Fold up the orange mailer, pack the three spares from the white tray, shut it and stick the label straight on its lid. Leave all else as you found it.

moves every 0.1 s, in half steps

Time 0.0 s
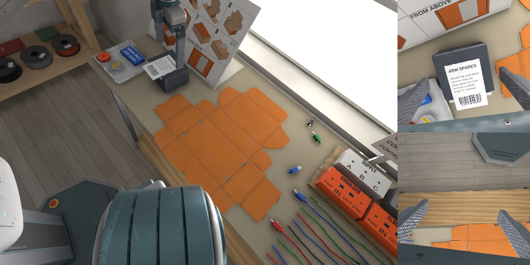C562 R495607249500600500448500585128e495553165 L483623389500600500553500415128e401568407

R498498499 L498498499
B500497501
B501488504
B501475509
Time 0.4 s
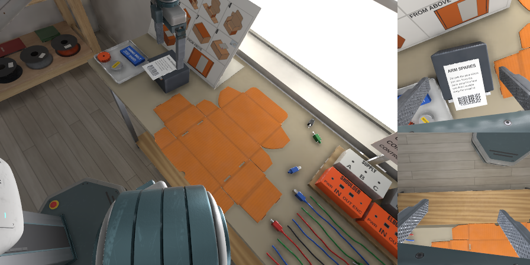C562 R496606248500600499447501585128e496553164 L484623389500600500553500415128e401568405

B502463514
B502453517
R501500494 L501496494 B503445519
B504439522
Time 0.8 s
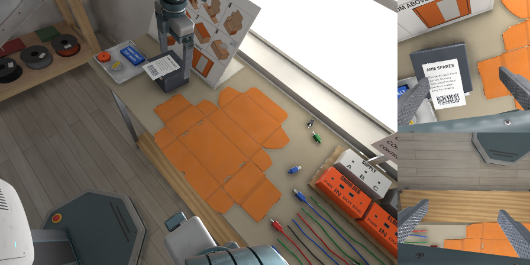C562 R509606237500600500443500582128e511553155 L489623377500600500557500418128e405568391

B505435524
B504433525
B504434524
B504438522
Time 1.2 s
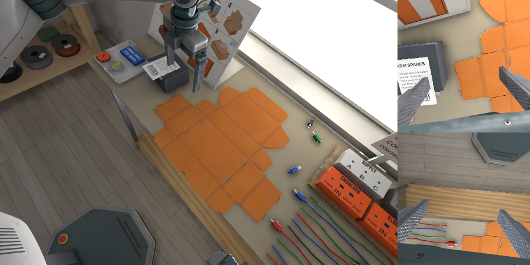C562 R527607225500600500437500578128e535553144 L497623363500600500563500423128e412568372

B504444520
B503452518
B502461514
B501473510
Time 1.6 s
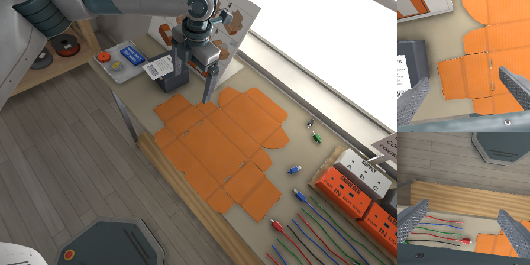C562 R539607217500600500433500575128e553553136 L503623353500600500567500426128e418568357

B500486505
hold
hold
hold
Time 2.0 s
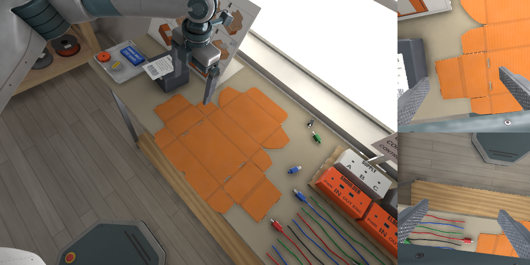C562 R540606217500600500433500574128e556553135 L503623353500600500567500426128e419568354

hold
hold
hold
hold
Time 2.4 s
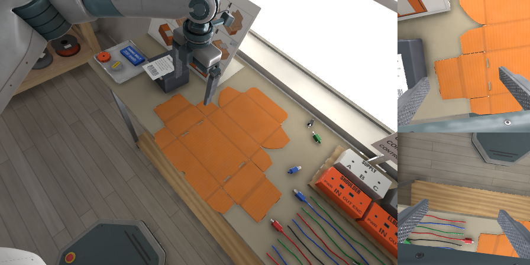C562 R540607216500600500433500574128e556553134 L503623352500600500567500426128e419568354

hold
E502500
E518500
E544500
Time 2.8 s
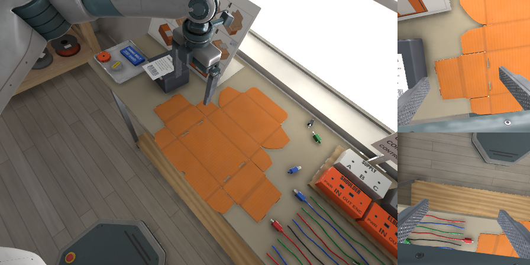C562 R540607216500600500433500574128e556553134 L503623353500600500567500426128e419568354

E565500
E568500
E549500
hold
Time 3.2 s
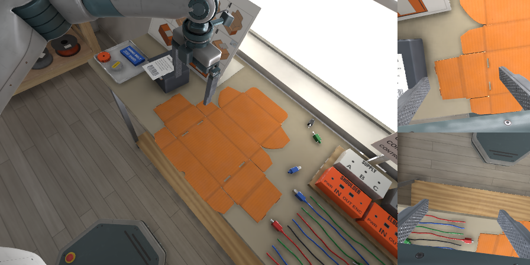C562 R540606217500600500433500574128e556553134 L503623353500600500567500426128e419568354

hold
hold
hold
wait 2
R496514547504520505493 L511518527500500500460
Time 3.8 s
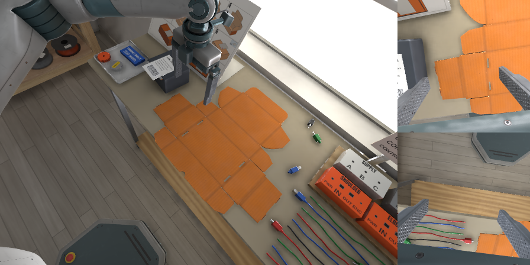C562 R540606217500600500433500574128e556553134 L503623353500600500567500426128e419568354

R495528593507542509485 L525538551500500500460
R493540633510558513500e520482599 L531568562500500500460
R492544644511562514493e517482604 L525590551500500500460
R492544644510564515500e513486607 L514602530502500499460
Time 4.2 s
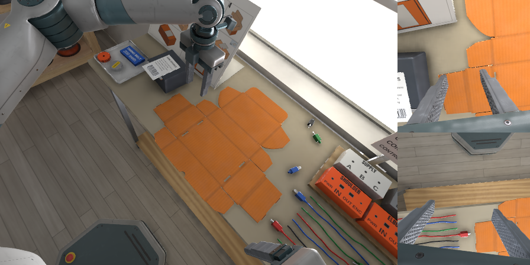C562 R540612235494600505456493590106e558551148 L508632361499600499567500426047e424574354

R490542641510564515492e513494610 L503598510502502499460
R491544643509564518500e511500611 L498570501502500499466
R492544644509564518493 L497538500
R492546644508564519500 L499512498500500497500
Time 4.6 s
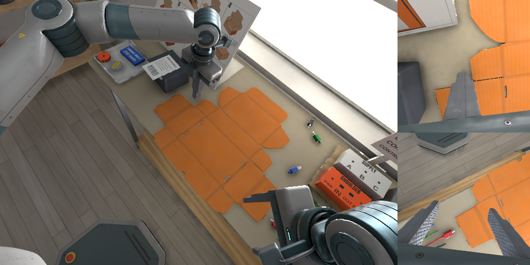C562 R539620259487598512492487599091e560549166 L509646363499600500567500426000e424580355

R492544644506564521492
R492544644505562522500
R492544644504562525493e494526615
R495544645504562525500
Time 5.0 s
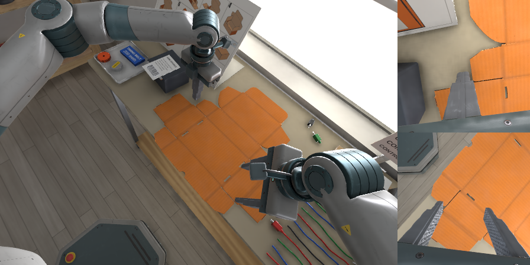C562 R538628283481596519530487595076e560553185 L509646363500600500567500426000e423581356

R495544645503562526492
R494544643501562527500
R491548640500560526500
R489568621500548523500
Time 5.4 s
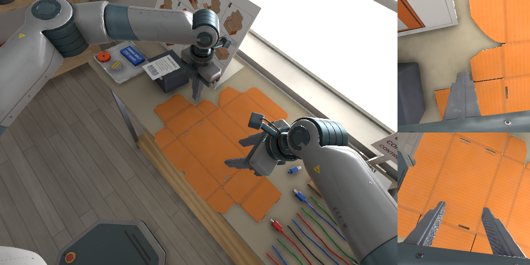C562 R537636307474593527562495578068e558559204 L509646363500600500567500426000e423581356

R485586596501536517500e484564586
R488588558
R491574527502510503497
R496544508 L498496497
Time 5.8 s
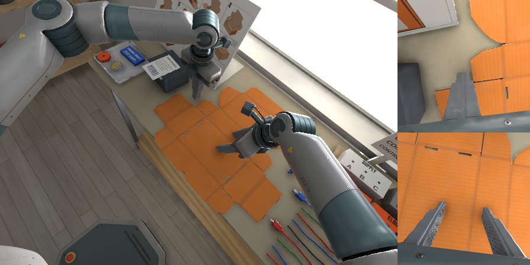C562 R535649320471591531574500567065e556568215 L509646363500600500567500426000e423581356

hold
hold
hold
hold
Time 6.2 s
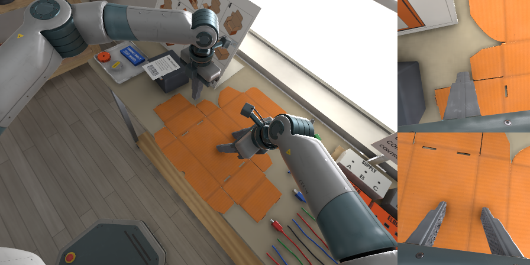C562 R535649320472590532574500567065e556569215 L508646362501600500567500426000e423581356

hold
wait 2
L502510499
L503520500
L504530499
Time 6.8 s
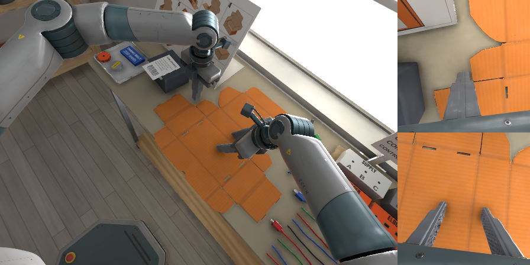C562 R535649320472590532574500567065e556569215 L508647362500600500567500426000e423582356

L504530499
L506522495
L508510491
L510502490
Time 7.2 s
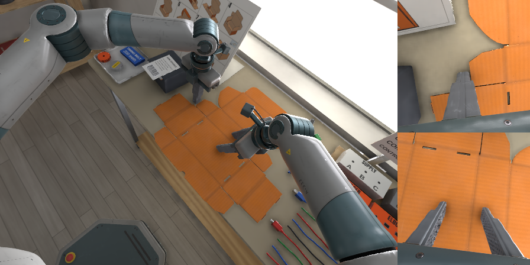C562 R535649320472590532574500567065e556569215 L509651362500600500567500426000e424584356

L511500488
L508494491
L508486491
L508478491495500497500e500490497
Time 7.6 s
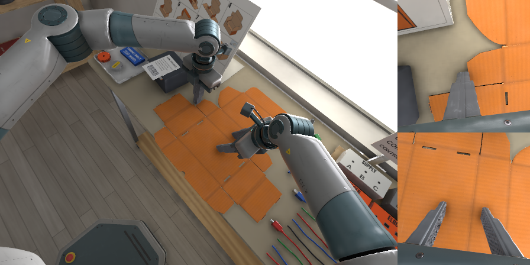C562 R535649320472591532574500567065e556569216 L510651361500600501567501426000e425584355

L510472490490500490500e494490502
L512470486482500484500
L515470483477502477500
L518472481470502472500
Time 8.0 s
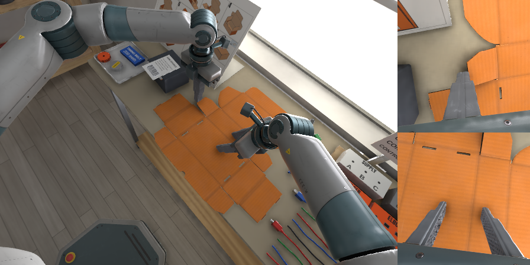C562 R535649320472591531574500567065e556569216 L510646361506600493567491426000e422583356

L520474477465502469500
L521478475464500467500
L523482474464500467500
L521486475465500469500
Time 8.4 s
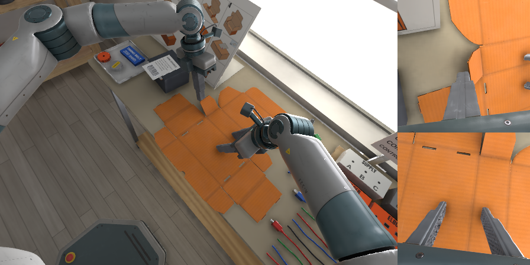C562 R535649320472591532574500567065e556569216 L513642358523594474563465430000e415588359

L518484481469500471500
L516486482473500476500
L518490481479500481500
L521496478
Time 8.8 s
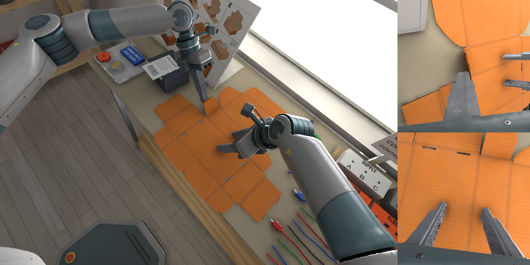C562 R535649320472590532574500567065e556569215 L516640354536584460556446437000e410595361

Re501514507 L524502476498500497500e519500495
L531500468508500507500
L536498461516500513500
L539502456521500519500
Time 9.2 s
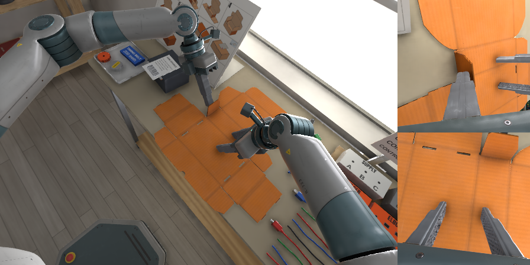C562 R535649320472591532574500567065e556569215 L521640350535585461557448437000e414593360

L538510457525500521500
L533518461526500523500
L528524468525500521500
L521530475519500518500
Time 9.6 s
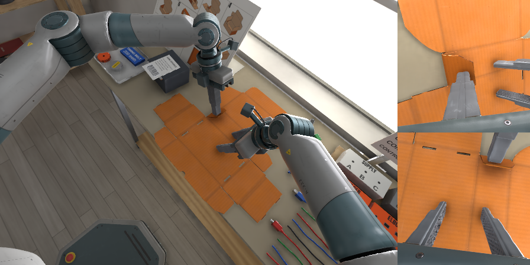C562 R535649320472590532574500567065e556569215 L527643343524594474562465430000e426587355

L516532482517500515500
L510530487512500511500
L505518491510500510500
L498470491e516470488
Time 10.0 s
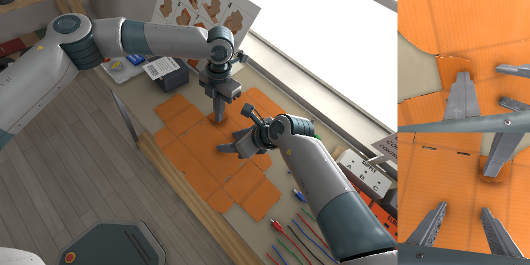C562 R535649320471590532574500567065e556569215 L529647340516597482565476428000e433586352

L487420487504504502500
L466396473505524496500
L442410459508548494500
L426448449510568490500
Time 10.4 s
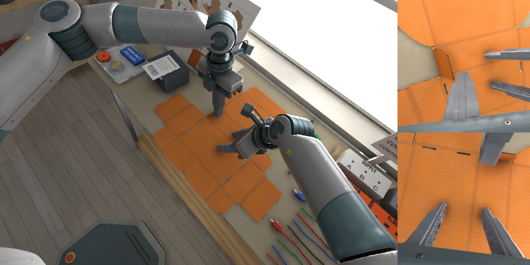C562 R535649320471590532574500567065e556569215 L525634337515597484556478420000e430578352

L419480447511578488500
L417502443513582487500e436510528
L417510444513584487500e440508524
L419512439513584490500
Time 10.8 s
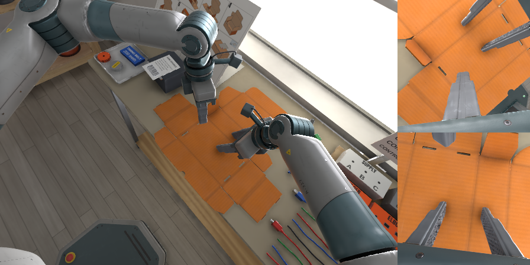C562 R535649320471590532574500567065e556569215 L511632327515598485513483402000e419578357

L422512434514584492500
L427516420518584496500
L432518408518584501500
L443522392522582508500
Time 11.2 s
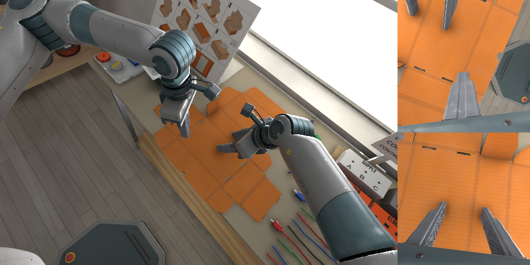C562 R535649320472590532574500567065e556569215 L498634315512599488465493407000e414579358

L450528386523578513500e572486471
L461548393521568514500e583496467
L468566415517554512500e573508470
L480558447510534510500e551516480
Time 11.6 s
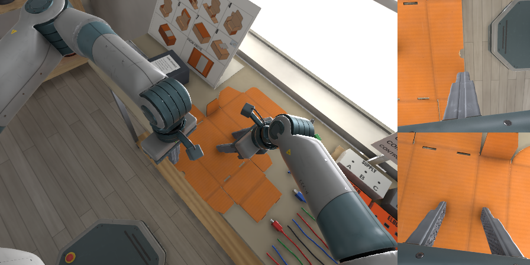C562 R535649320471590532574500567065e556569216 L491641297502600498431500428000e426578354

Le525512490
L497510492
hold
hold
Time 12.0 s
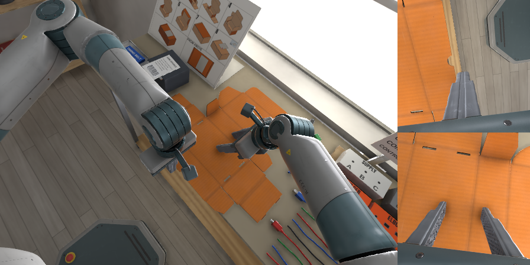C562 R535649320471590532574500567065e556569215 L490646294500600500426500433000e429579353

hold
L500510500
L501522502
L501532502
L501534502
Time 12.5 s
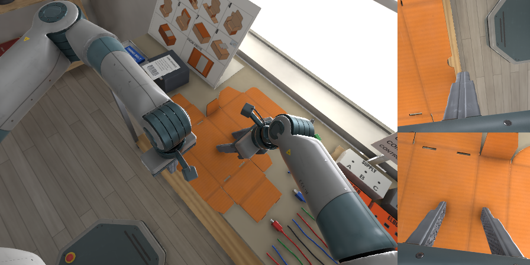C562 R535649320471590532574500567065e556569215 L490648294500600500426500433000e429581353

L504524505
L507512509
L512502511
L512498511
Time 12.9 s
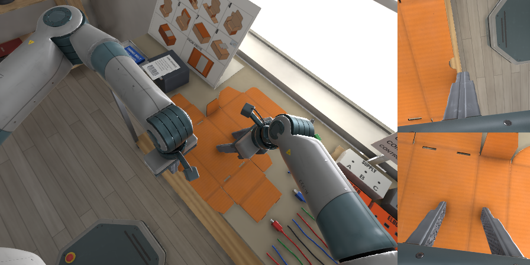C562 R535649320471590532574500567065e556569215 L491651295500600500426500433000e429583353

L509492508
L509484508
L509476508505500493500
L512472508510500487500
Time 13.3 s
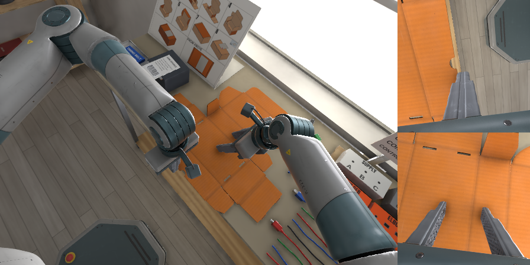C562 R535649320472590532575500567065e556569216 L491650296499600499426499433000e429583353

L514468512517500479500
L518468513521500475500
L521468517526500469500
L522470518531498465500
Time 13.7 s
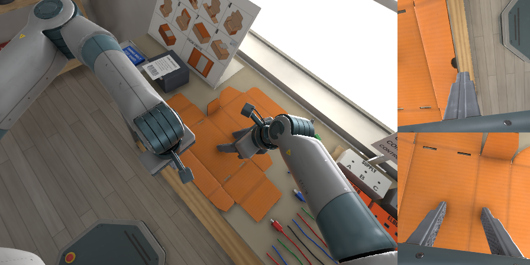C562 R535649320472590532575500567065e556569215 L493645297510599510426514434000e428578353

L523474520533498461500
L525476519533498461500
L526480520530500464500
L526482520528500468500
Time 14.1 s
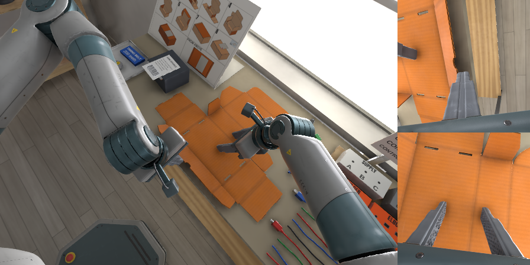C562 R535649320472590532575500567065e556569216 L496641300530591527432541439000e429573352

L523488520524500473500
L523490520520500477500
L526494523
L530496528e495502504
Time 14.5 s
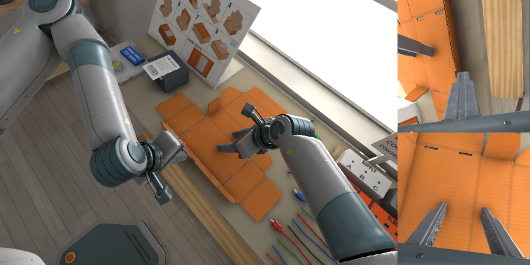C562 R535649320472590532575500567065e556569216 L500639303542583537438556445000e430573351

L531494542500500500500e482502509
L531494555497500505500e470498514
L527500566495498507500
L520508573493498508500
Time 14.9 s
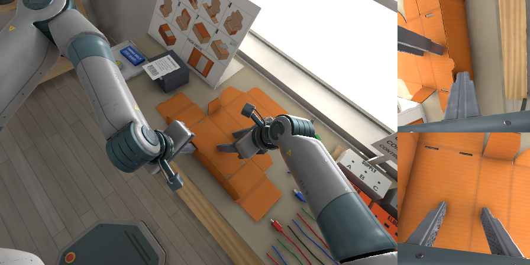C562 R535649320472590533575500566065e556569216 L505638310540584536437554444000e426573353

L514518573493498508500
L511526568493498508500
L506532559495498507500
L501532550497498505500
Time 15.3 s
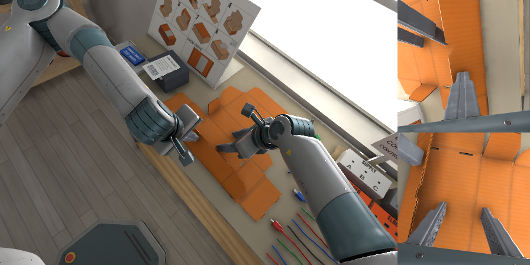C562 R535649320472590533575500566065e556569216 L507642320536587532435549442000e420576356

L494524538
L485516535500498503500
L459498535
L429480539497496505500
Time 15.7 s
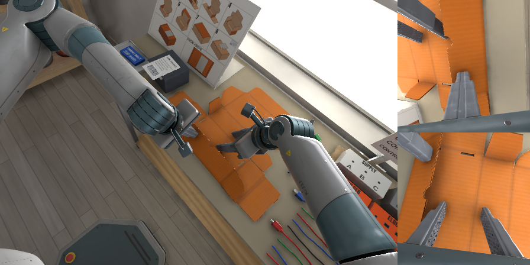C562 R535649320471590533575500566064e556569216 L506643324536588530434547442000e416578358

L404468533488498507500
L392470522476502509500
L405488512472504504500
L428506509472504500500
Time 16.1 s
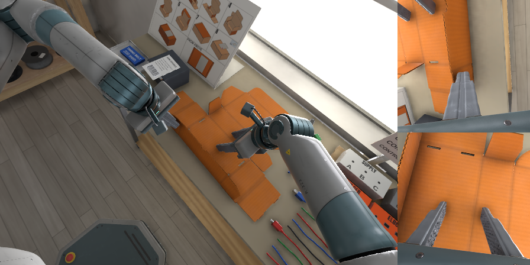C562 R535649320472590532575500566064e556569215 L489639329533592521432539438000e396578362

L467510510478504495500e422524511
L502504516483504491500
L529492518486502488500
L542486510487502490500
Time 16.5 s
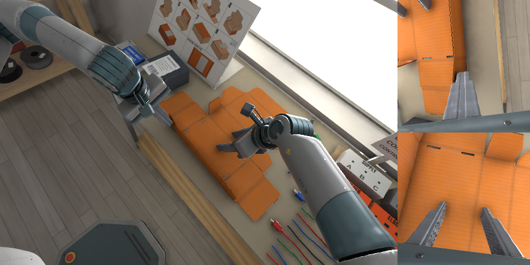C562 R535649320472590532575500566064e556569215 L487640331538592509432534435000e386581363

L549482497490502490500
L549480481494502492500
L549482466
L546484456
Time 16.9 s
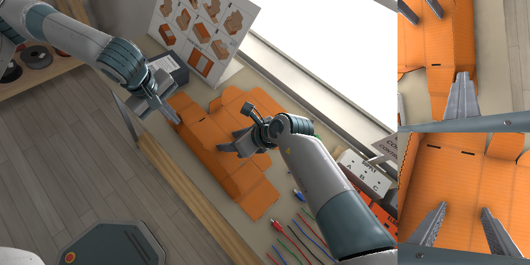C562 R535649320472591532575500566064e556569215 L493637331541591504433533434000e389582363

L541492449
L535498447
L523506451
L513508452
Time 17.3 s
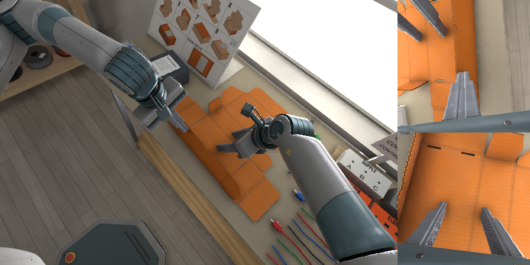C562 R535649320472590532575500566065e556569215 L499636322542591504433534434000e398580362

L506512457500500500500e529494495
L500514459501500502500e531496494
L495514465502500503500e526496494
L496512475504500505500e526498494
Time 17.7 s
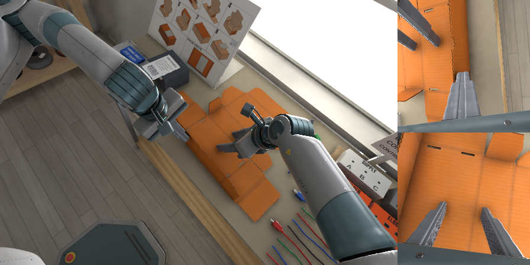C562 R535649320472590532575500566065e556569215 L499638316541591505433534434000e403579361

L501494502e510492497
L510474525500500503500
L525456544488502514500
L537450547477504526500
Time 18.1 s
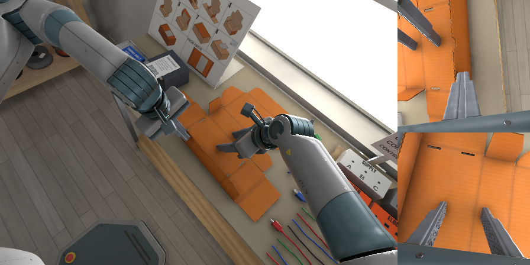C562 R535649320472590532575500566065e556569215 L500636318538592504432531434000e404578361

L533460532479504525500
hold
L505492503
hold
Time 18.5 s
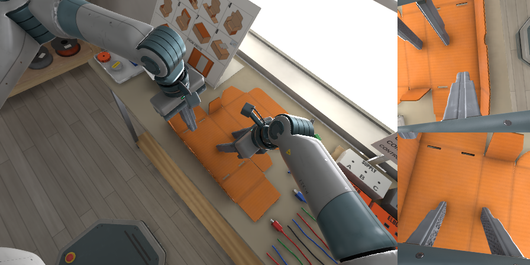C562 R535649320472590532575500566065e556569215 L505631322528596495428517433000e409575359

hold
hold
hold
R496498495
